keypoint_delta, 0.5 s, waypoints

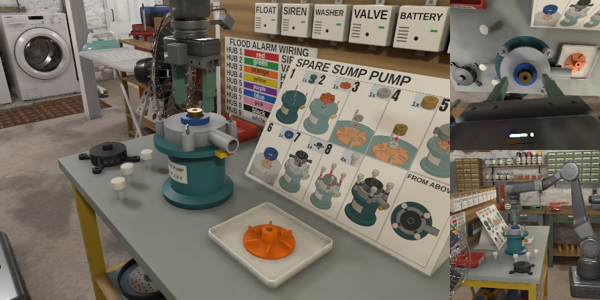R -62 194 668, 0 100 0, 72 0 -69, 72. Base. Camera 396, 0 41 91, 100 1 0

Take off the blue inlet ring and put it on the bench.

R500527500 B500500500
